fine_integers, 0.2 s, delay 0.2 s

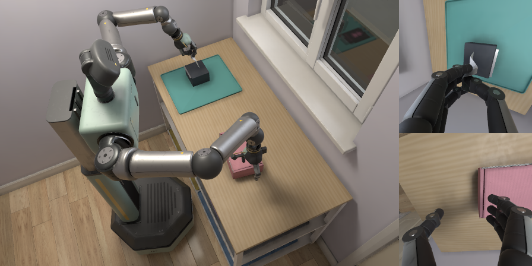R 599 -161 909, 2 -8 -100, -16 98 -8, 85, tips 0 -52 145, 23 50 147, 0 50 146, -23 50 147. L 389 553 974, 41 13 -91, -86 -28 -43, 0, tips 0 6 143, 23 3 143, 0 -7 148, -23 4 143. Base. Camera 397 -811 2202, -1 56 -83, 99 -9 -7
59910,-16148,90867,-2556,31172,-1320,8496,0,-5239,14499,2303,5036,14655,0,5027,14648,-2303,4986,14652,38911,55280,97443,-22346,16306,-3696,0,0,568,14328,2303,339,14333,0,-685,14769,-2303,365,14286,0,0,0

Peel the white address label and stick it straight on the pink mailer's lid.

59963,-16095,90871,-2562,31171,-1315,8529,0,-5255,14485,2303,5075,14653,0,5011,14644,-2303,4962,14684,39414,54043,97372,-22058,16609,-4201,8,0,-355,13904,2303,364,14283,0,677,14195,-2303,348,14267,4,-9,0
